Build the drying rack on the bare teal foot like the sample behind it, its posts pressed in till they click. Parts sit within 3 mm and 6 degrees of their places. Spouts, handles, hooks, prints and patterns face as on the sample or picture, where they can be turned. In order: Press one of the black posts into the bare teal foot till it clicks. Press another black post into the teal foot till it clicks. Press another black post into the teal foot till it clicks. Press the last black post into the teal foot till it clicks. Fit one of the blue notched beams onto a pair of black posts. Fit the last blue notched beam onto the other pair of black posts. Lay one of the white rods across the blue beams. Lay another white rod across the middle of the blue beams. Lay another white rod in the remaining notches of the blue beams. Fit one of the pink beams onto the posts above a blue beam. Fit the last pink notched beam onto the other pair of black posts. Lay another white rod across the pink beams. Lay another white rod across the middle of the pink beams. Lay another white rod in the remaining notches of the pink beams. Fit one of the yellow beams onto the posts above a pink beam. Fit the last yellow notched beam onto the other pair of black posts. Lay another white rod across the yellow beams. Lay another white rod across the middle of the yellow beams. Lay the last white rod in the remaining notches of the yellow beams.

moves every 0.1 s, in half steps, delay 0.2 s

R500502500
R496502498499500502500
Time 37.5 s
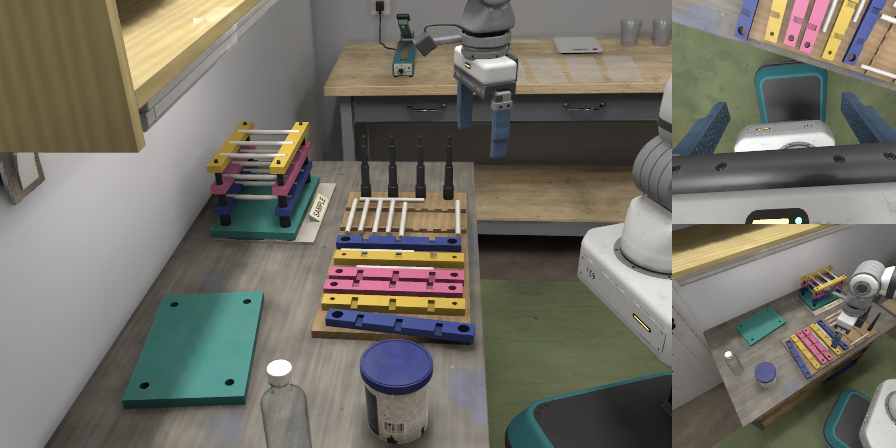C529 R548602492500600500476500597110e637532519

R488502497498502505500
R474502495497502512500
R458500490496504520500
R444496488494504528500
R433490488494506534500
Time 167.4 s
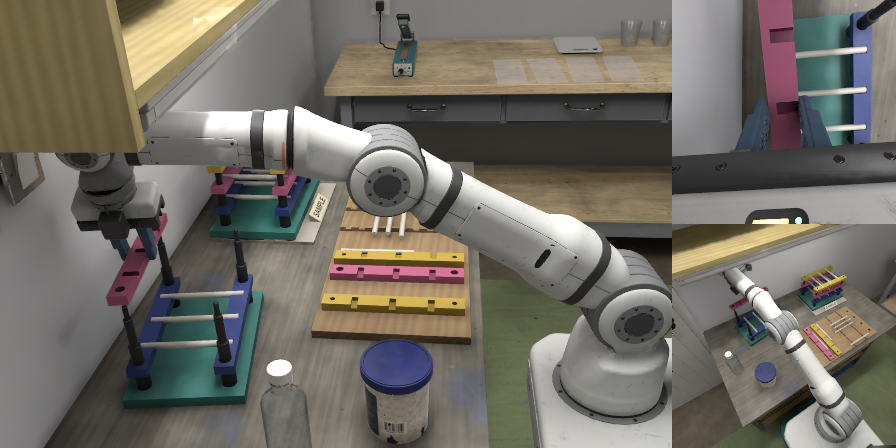C529 R420633470500594533600500500028e512593453

R500538500
R502544501
R502538501
R500530500
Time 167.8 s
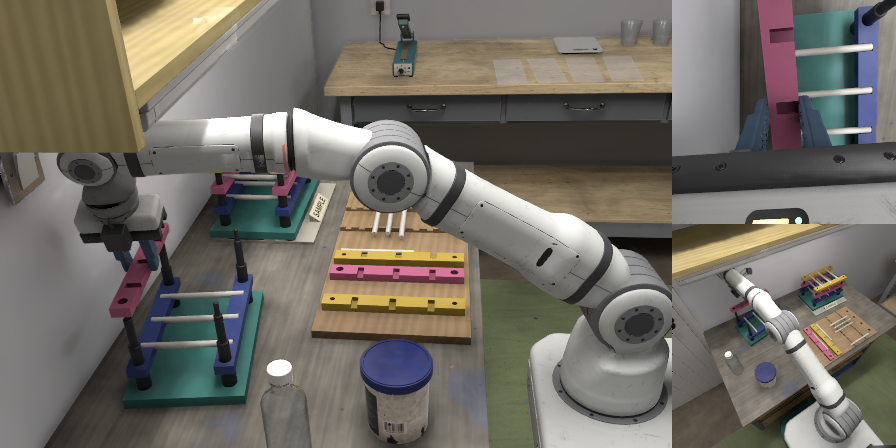C529 R420640470500594533600499500028e513591453

R500516500
hold
hold
hold
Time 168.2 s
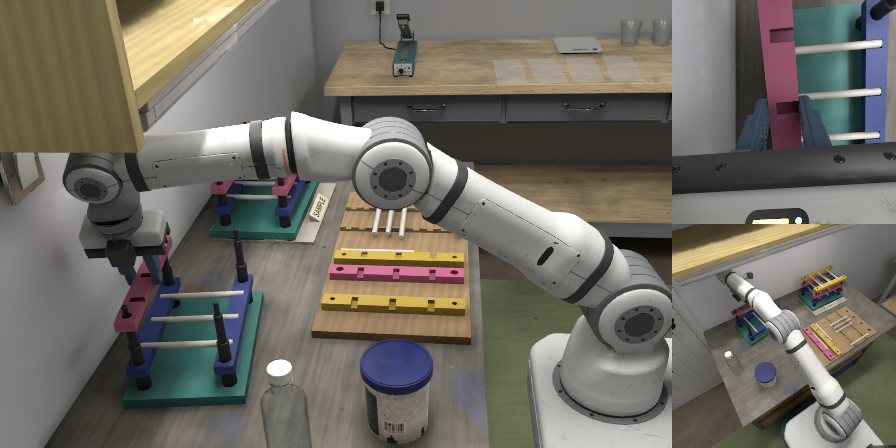C529 R421643470500594533600500500028e514591453

hold
R501510498
R501520498
R500534500
R500542500
R500538500
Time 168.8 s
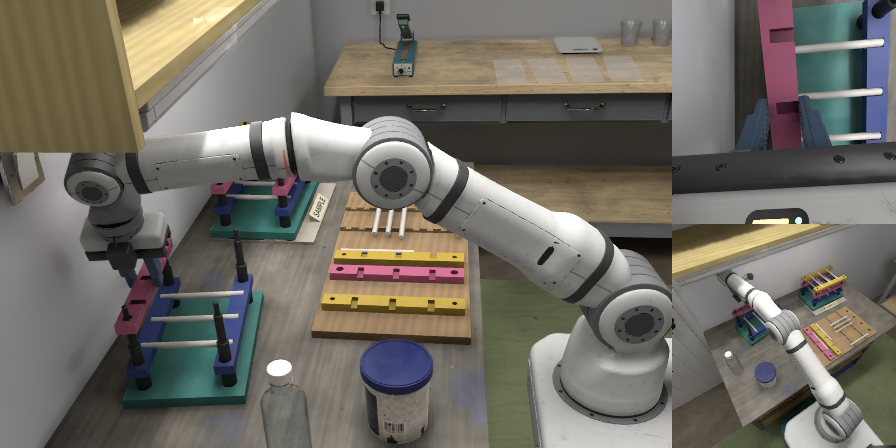C529 R420646470500594533600500500028e514591453

R500526500500500500513
R502514501
hold
hold
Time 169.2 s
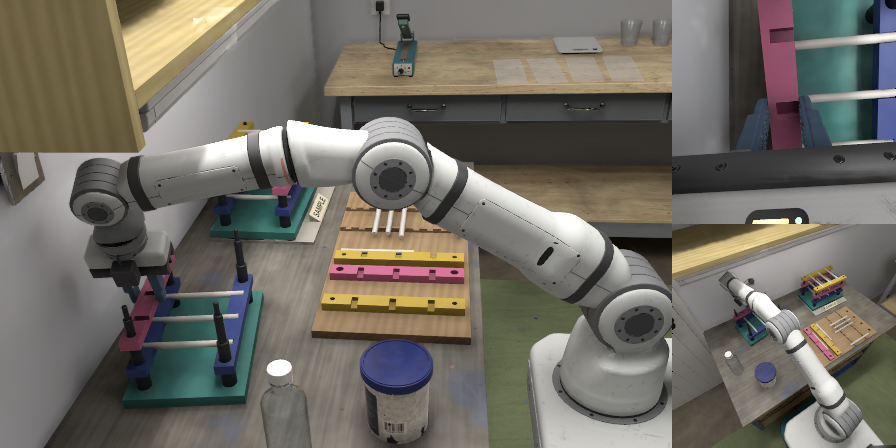C529 R420652470500594533600500500033e514591453

R500498500
R500490500
R500480500
R504472502
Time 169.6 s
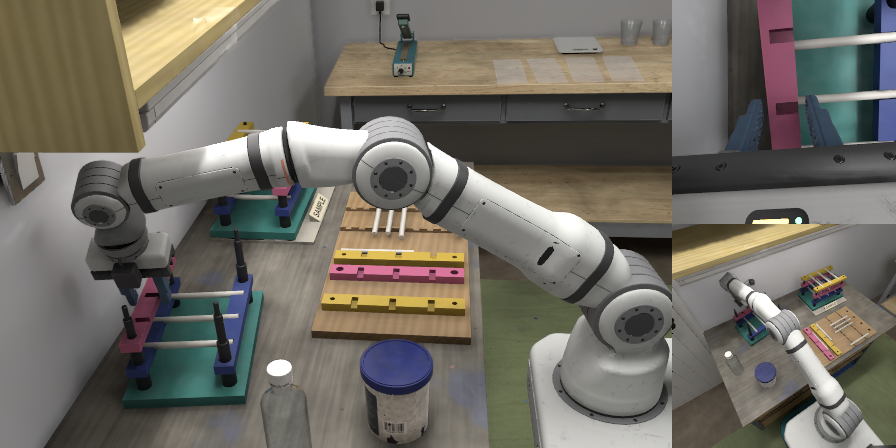C529 R421652470500594533600500500041e514591453

R511472505500500500497
R531478514497496501500
R554486522497490501500
R572492530496478500500
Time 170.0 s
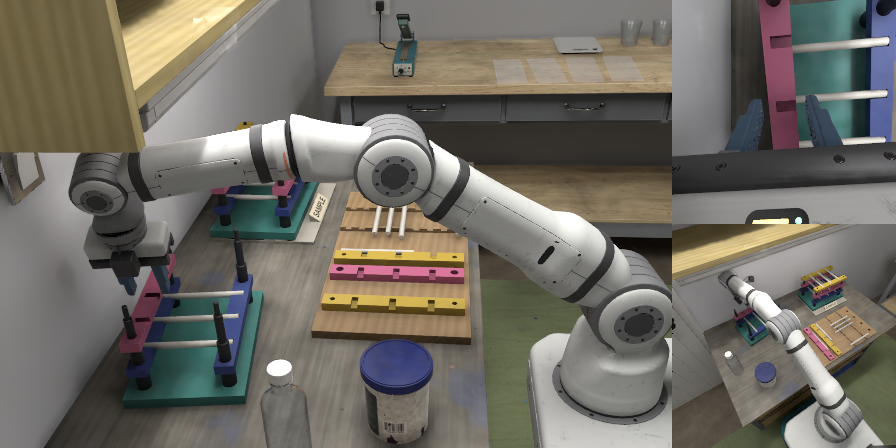C529 R422647471500594533600500501038e517587454

R578498532495470498500
R579502535493466497500
R576502531490464498500
R576502531490462498500
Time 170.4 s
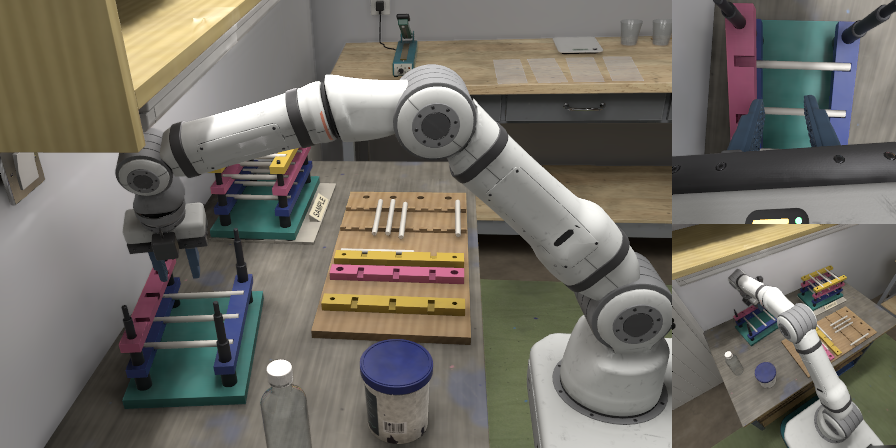C529 R436645477495596529599500517038e533570458

R576504531491462496500
R577506529493464495500
R576506531493464495500
R577506529492464494500
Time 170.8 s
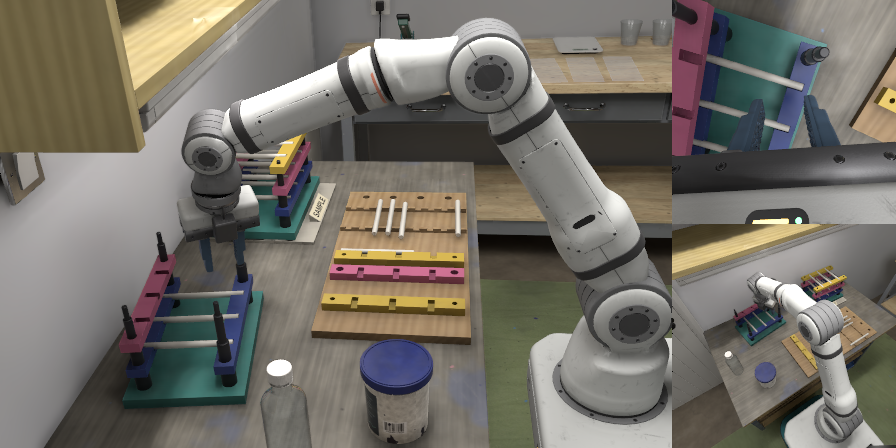C529 R452645484490597521590500543038e549561461

R576508531492464494500
R576510531494462493500
R578510532494462493500
R578512530494464493500
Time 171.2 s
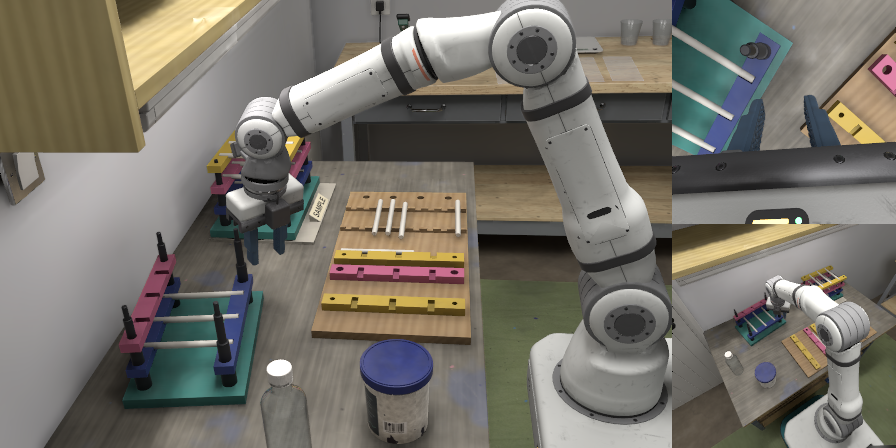C529 R468646490489599512576500565038e562555464

R578512530494464493500
R576514531495462491500
R576516531497462492500
R578518532498464490500
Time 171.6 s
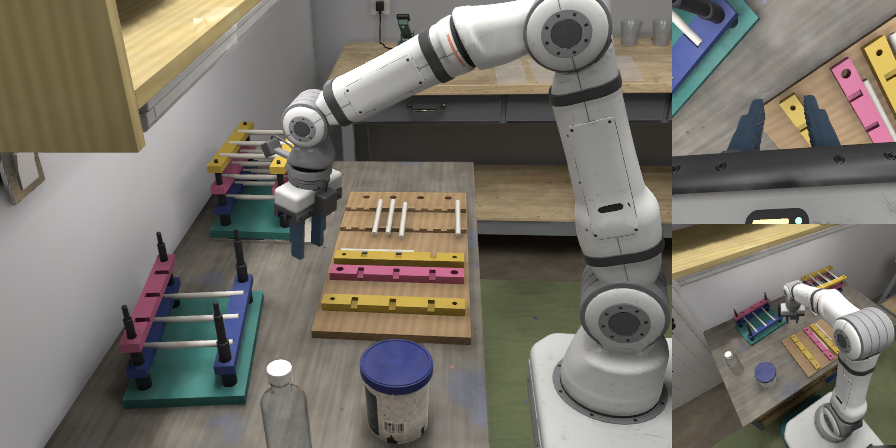C529 R485648496491599506556500583038e572552464

R578520532498464490500
R579526535498464490500
R579530533497464492500
R574532530499472493500
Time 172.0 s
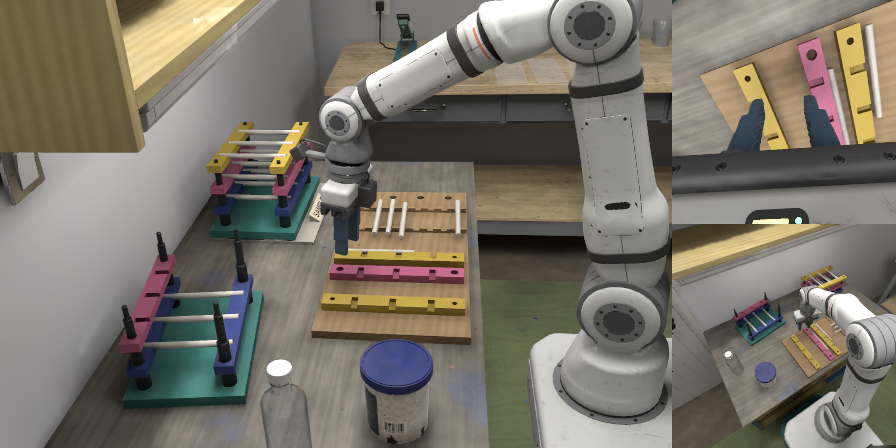C529 R500652503496600501532500595038e578551465

R564534528501482494500
R546532520502490496500
R527522512
R511512505
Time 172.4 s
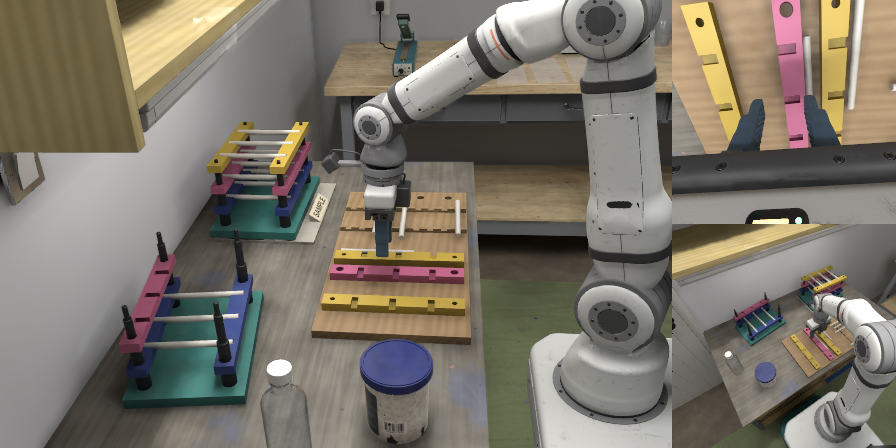C529 R515658509500600500515500599038e582550465

R504506502
hold
hold
R500512500
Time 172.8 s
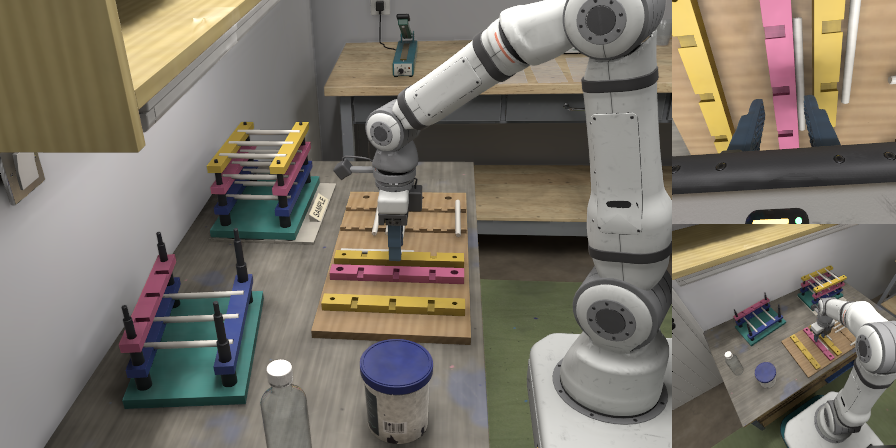C529 R518660510500600500514500599038e582550465

R500526500
R500542500
R500548500
R500542500
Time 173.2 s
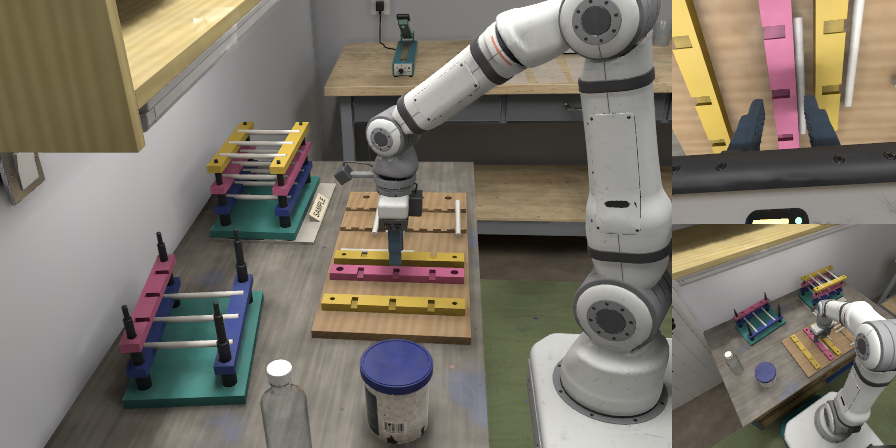C529 R518664510500600500514500599038e580551467

R500530500
R500516500
R500506500
hold
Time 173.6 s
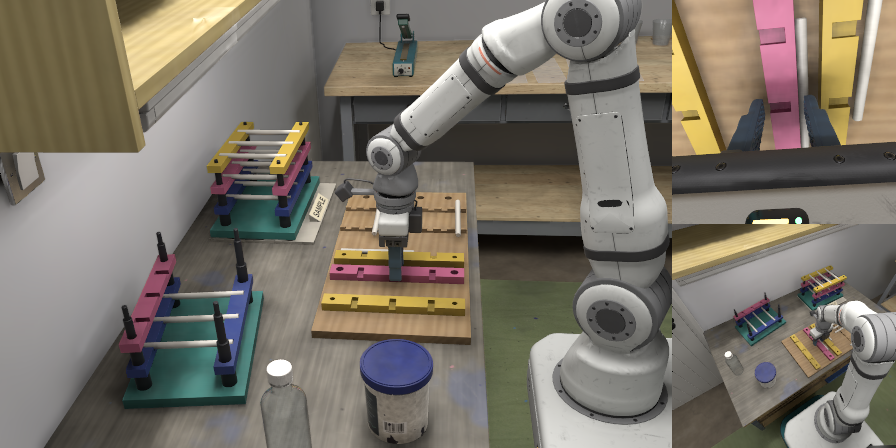C529 R518671510500600500514500599038e576552469

R500502500500498500462
hold
hold
hold
hold
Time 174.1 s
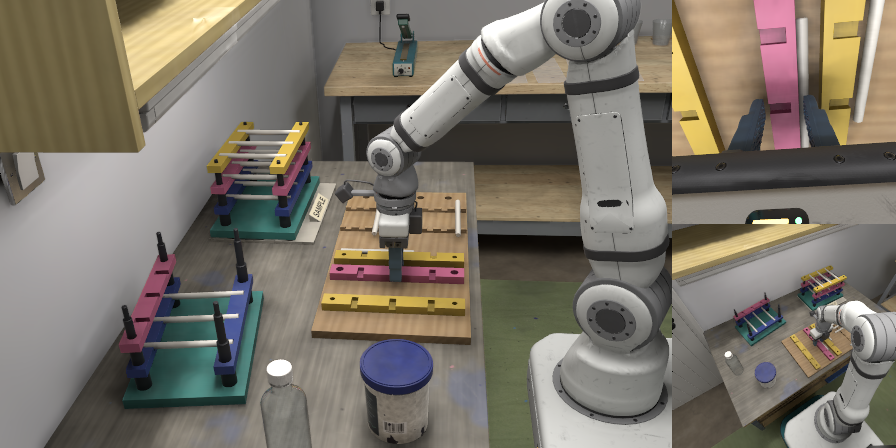C529 R518671510500600500513500599029e576552469

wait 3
R500492500
R498480499
R498466499500502500500
R493458497500504500500
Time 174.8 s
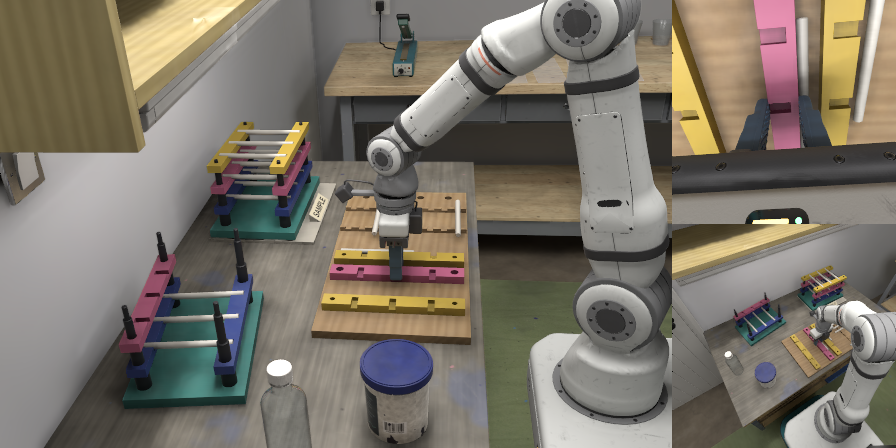C529 R518669510500600500513500599028e577551468

R478456486500510500500
R460460476500516500500
R450464469498526499500
R448468468497534501500
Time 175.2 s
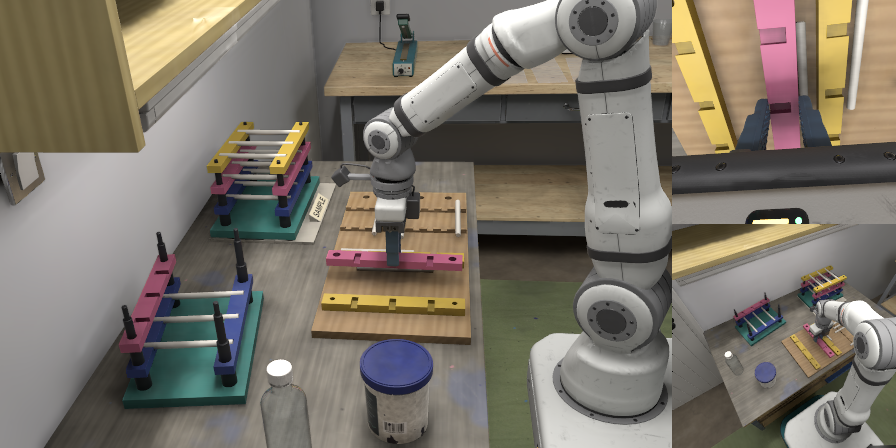C529 R514661508500600500518499598028e580551465

R447470468499538502500
R447472468500538500500
R447474466500538500500
R447476468500540500500
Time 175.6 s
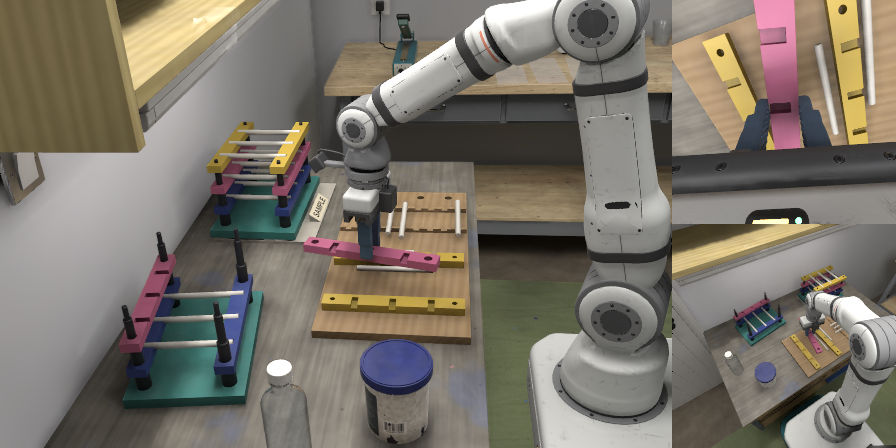C529 R504653502500600500541500591028e577551465

R447474468499540502500
R447476468499538502500
R447476466500538500500
R447476466500538500500
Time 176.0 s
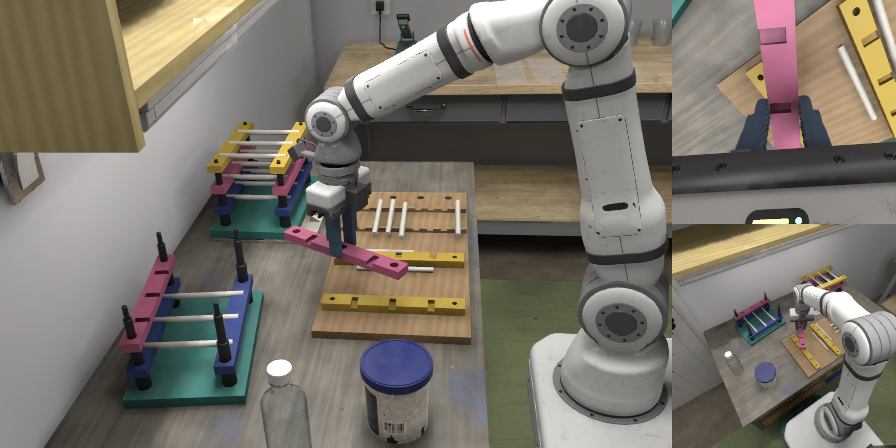C529 R492648495500600500565500576028e572552464

R447476468500538500500
R447476468499540502500
R447478468499540502500
R447478466499538502500
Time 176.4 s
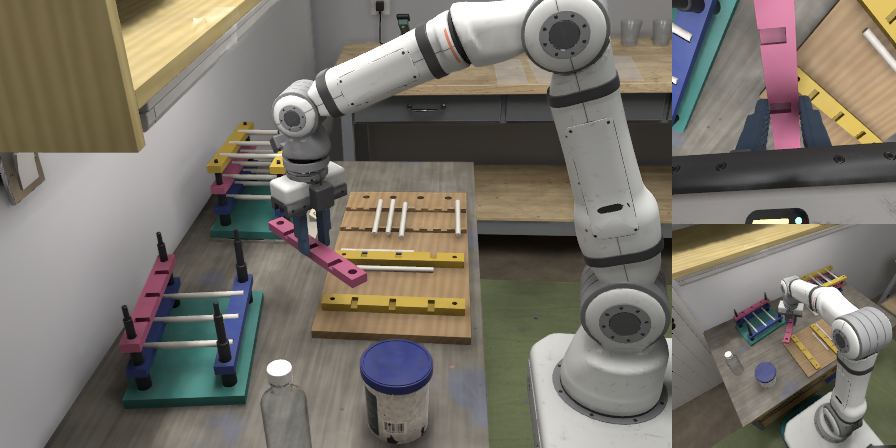C529 R481642488501600500584499555028e565554464

R445478467500538500500
R445478465500538500500
R445480467500538500500
R445482465499538502500
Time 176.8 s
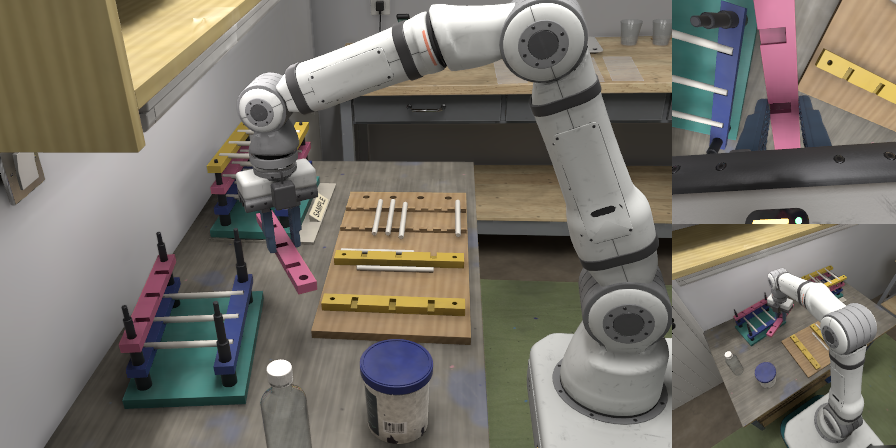C529 R470637481501600500596499529028e557557463

R442482463499532502500
R442484463500524500500
R454490471500514500500
R471498483
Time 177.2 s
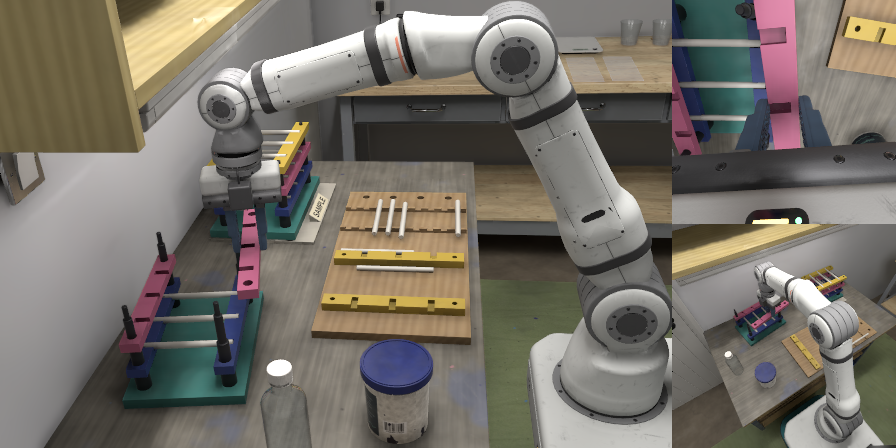C529 R458633474500600500600500505028e548561461

R486500492499502502500
hold
hold
R502500501
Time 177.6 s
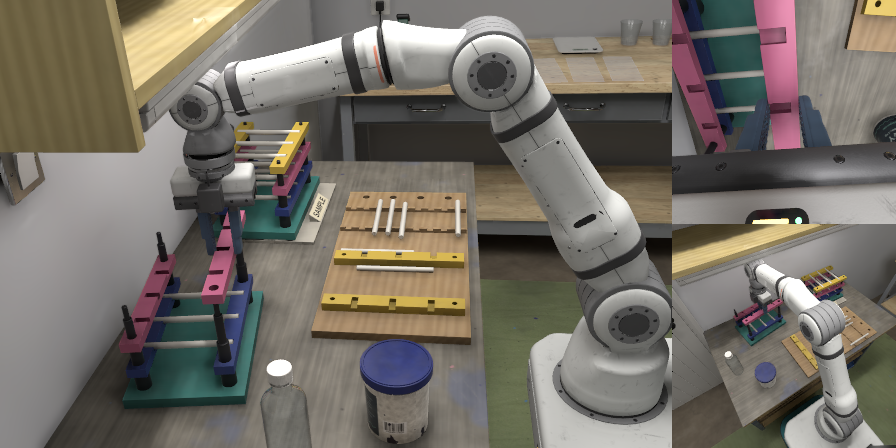C529 R452632470500600500600500500028e544563461

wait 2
R499514502
R499526502500498500500
R500538500
R503540499
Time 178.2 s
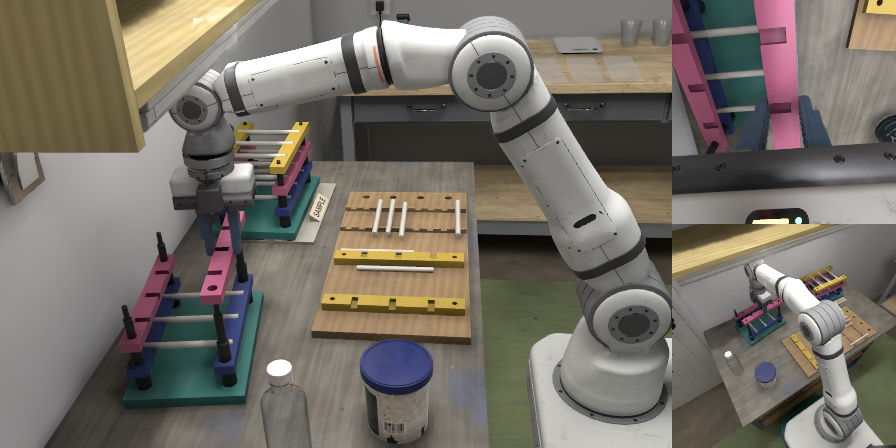C529 R452634470500600500600500500028e544563461

R500536500
R500528500
R500516500
hold
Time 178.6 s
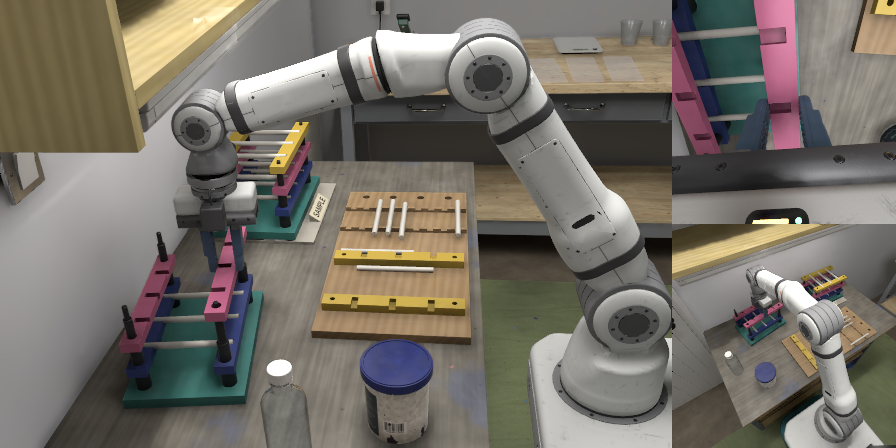C529 R452641470500600500600500501028e543564461

hold
R500510500
R500520500498500499500
R501536498
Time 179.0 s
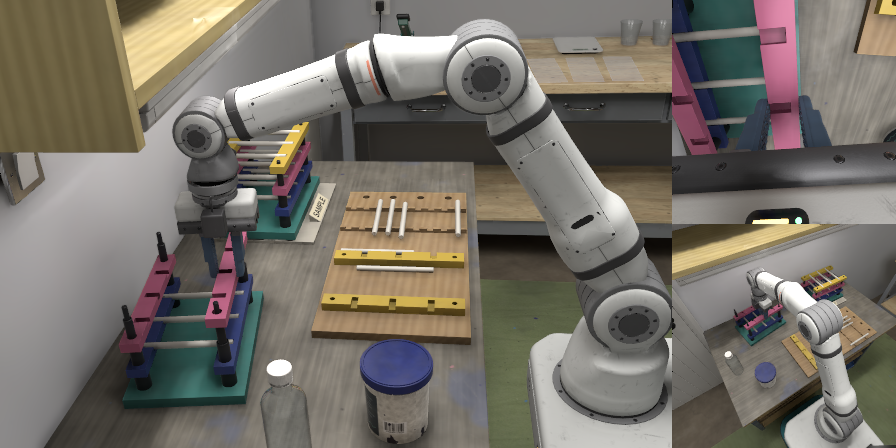C529 R452642470500600500600500501028e543564461

R502542501
R500538500
R500526500500500500513
R500514500
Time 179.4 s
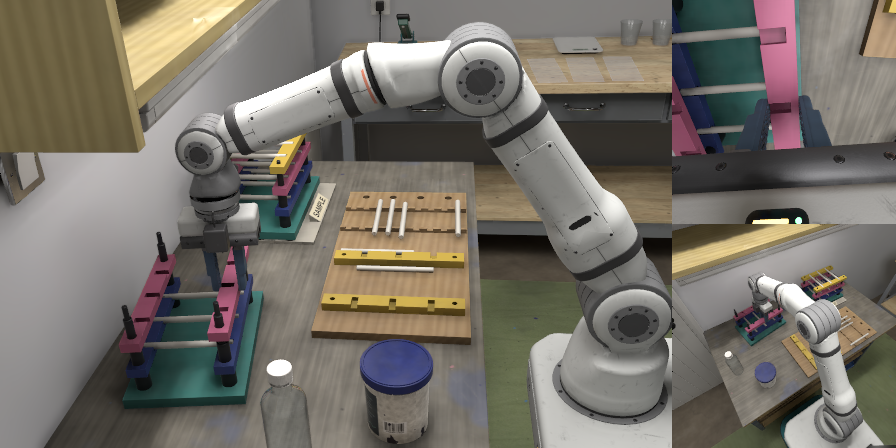C529 R452650470501600499600499501028e541565461

hold
hold
hold
R501496498
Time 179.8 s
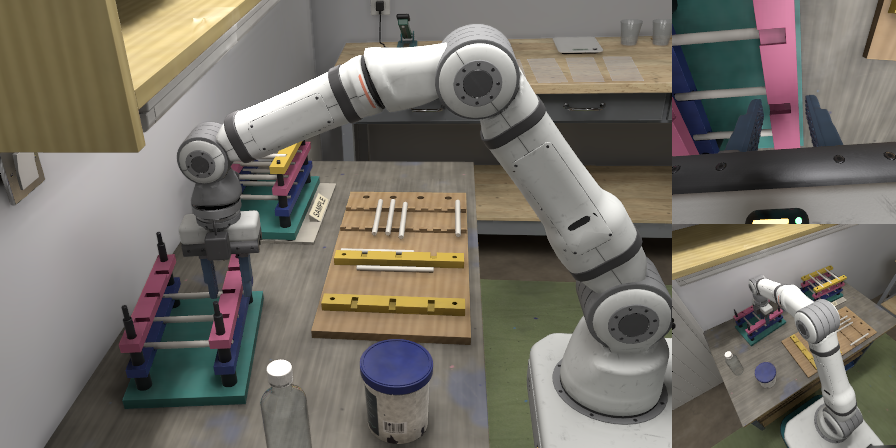C529 R452651470501600499600499501041e541565461

R500492500
R500490500
R500492500
hold
hold
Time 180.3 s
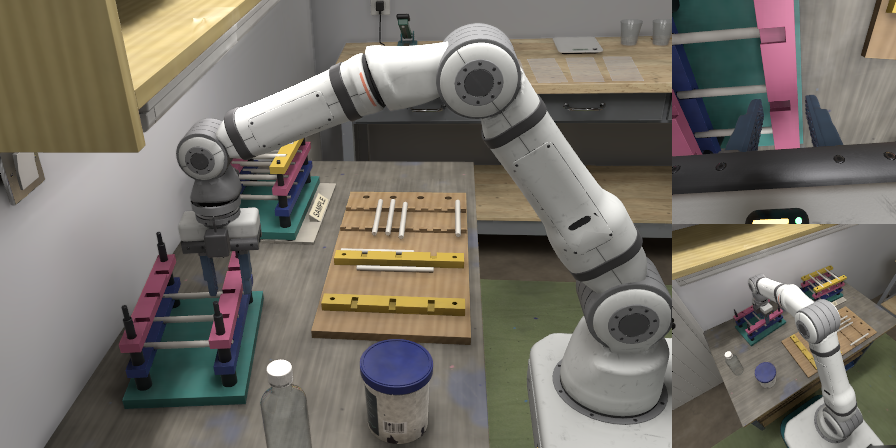C529 R452650470501600499600499501041e541565461

hold
R500490500
R501480503500500500481
R509480515500496500500
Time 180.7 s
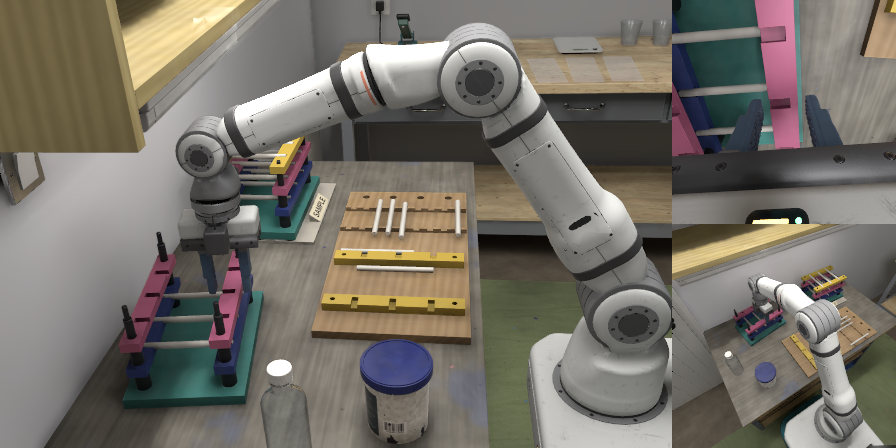C529 R452648470501600499600499501041e542565461

R518486528500492500500
R526494544500482500500
R532500556502474501500
R530504555501466503500
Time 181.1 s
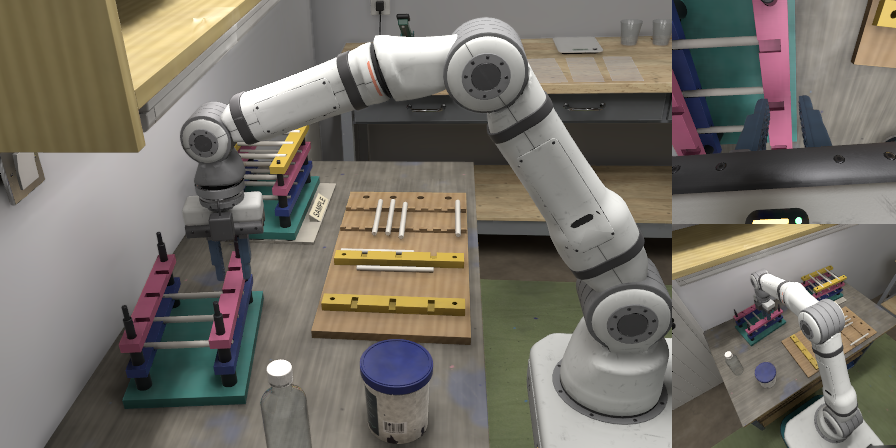C529 R455645475501600499600499507022e545563463

R529506548499462502500
R524506544500460500500
R523506543500460500500
R523508541500460500500
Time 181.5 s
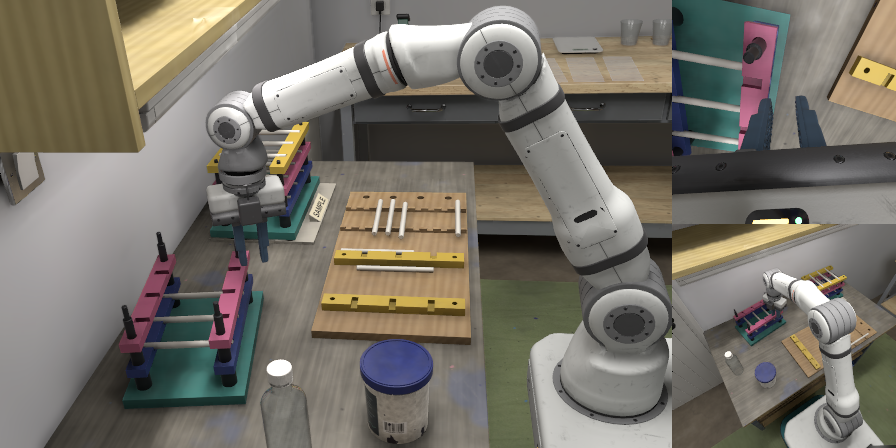C529 R461645486499600499594501533022e549561466

R524508539499460502500
R522508538499460502500
R522506538499460502500
R522508540500460500500
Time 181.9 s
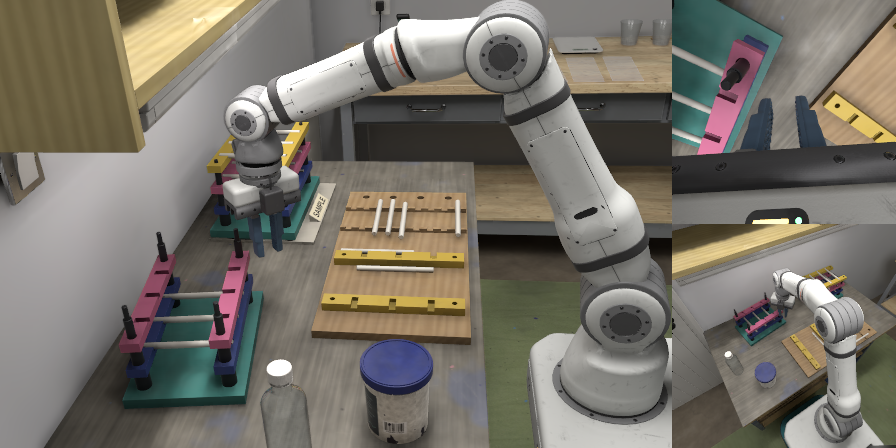C529 R466646494499600498581502559022e552560469

R524508539500460500500
R524508539500460500500
R522508538499460502500
R522508540499460502500
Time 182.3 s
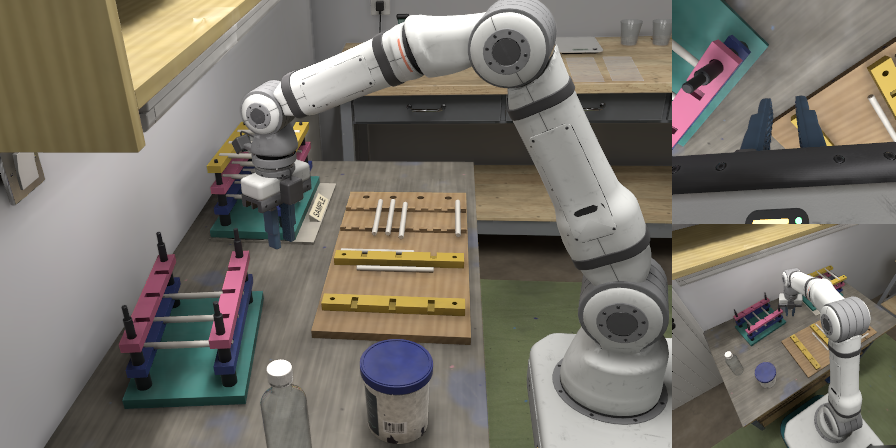C529 R471647502499600497561503579022e554559472

R522508540500460500500
R524508539500460500500
R524510539498460499500
R524508539498460499500
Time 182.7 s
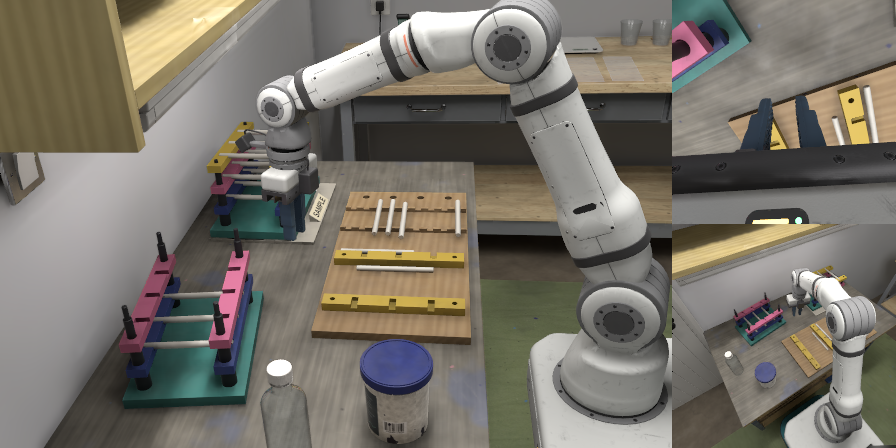C529 R476649511499600496535504593022e556559475

R522508540500460500500
R522510538500460500500
R524510539500462500500
R524510539498460499500
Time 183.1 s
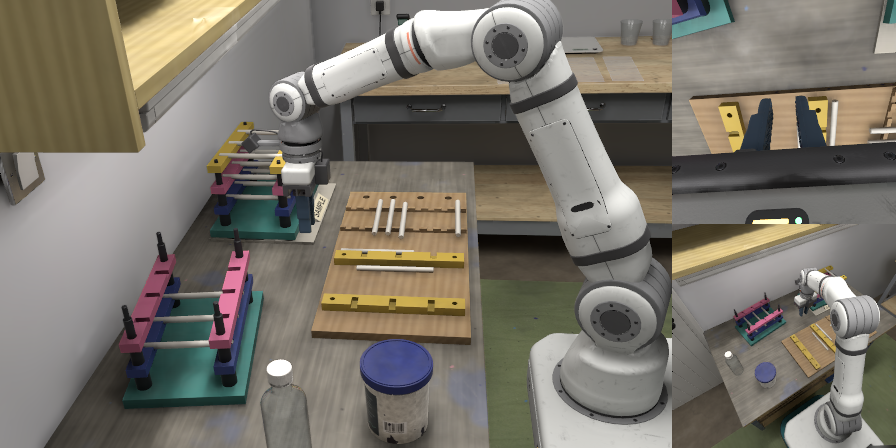C529 R480650519500600495507505600022e557560478

R524508539498460499500
R524510539498460499500
R524510539500460500500
R524510539500460500500
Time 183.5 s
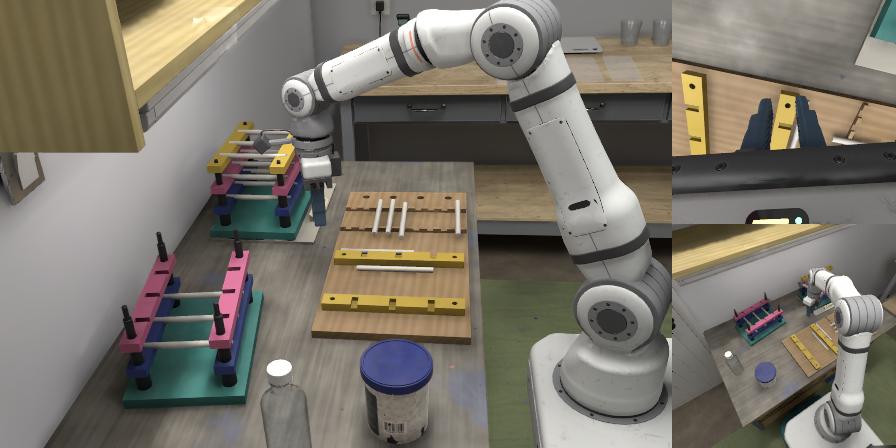C529 R485652527502600494479507597022e557560481

R522510538498460499500
R523510541498460499500
R523510541500460500500
R524510539500462500500
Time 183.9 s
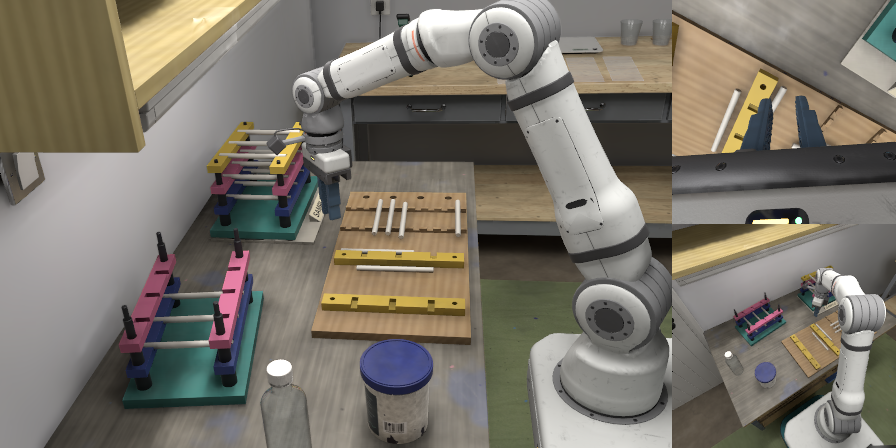C529 R490653535504600493451508587022e557562485

R522510538498462499500
R523510541498460499500
R524512539501460498500
R524510539501460498500
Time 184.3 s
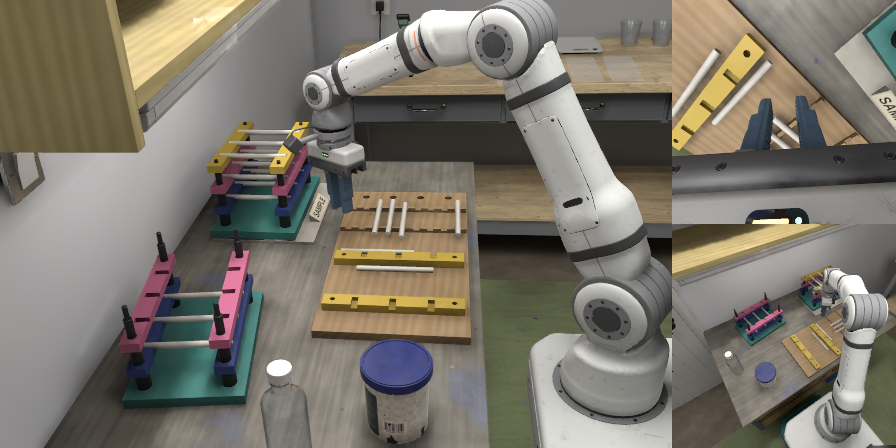C529 R495655544506600493429509570022e557563489

R522510538500460500500
R523512541498460499500
R526514540499460497500
R526514544501460498500
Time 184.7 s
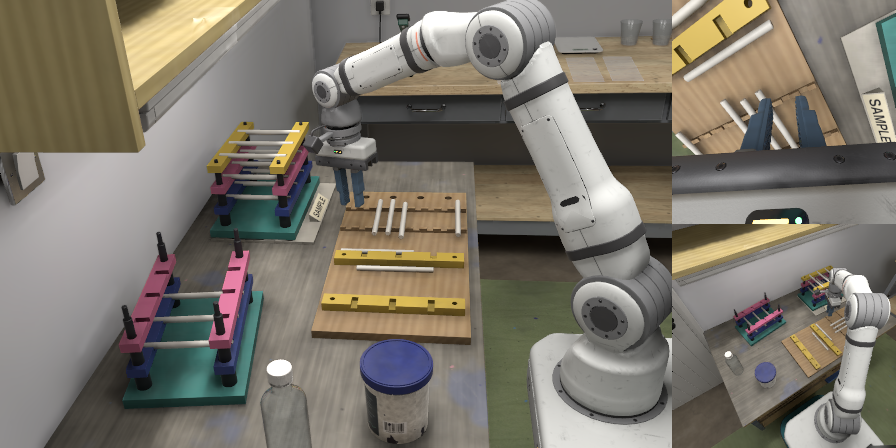C529 R500657552508600495412509546022e557564493

R529514548501462498500
R532518556501466498500
R533522558500472500500
R527518547500484500500
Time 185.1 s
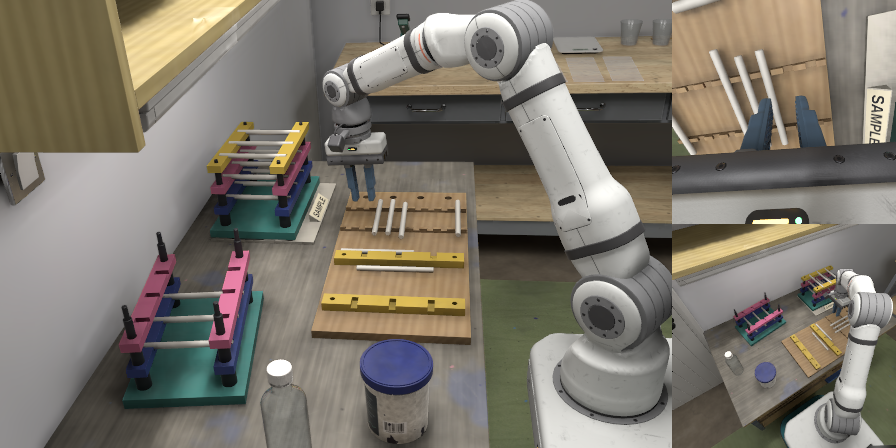C529 R506660562511599497403511521022e558567498

R519512530500494500500
R509508515
hold
hold
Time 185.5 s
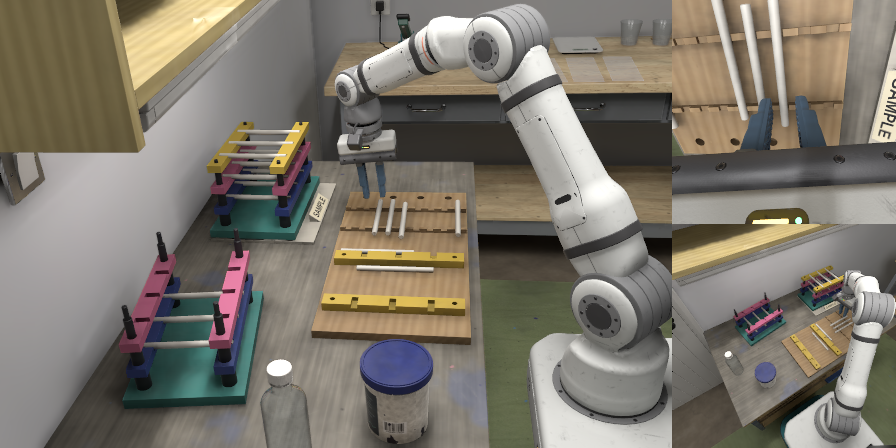C529 R511662569510599498401511513022e558569502

hold
R503512499
R503526497
R505540498
R505548498
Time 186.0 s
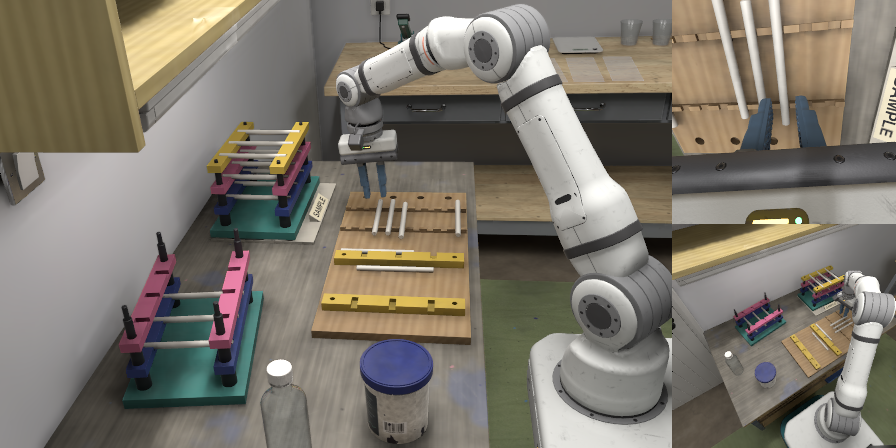C529 R511664569510599498402511514022e558569502

R505542498
R503530499
R502514501
hold
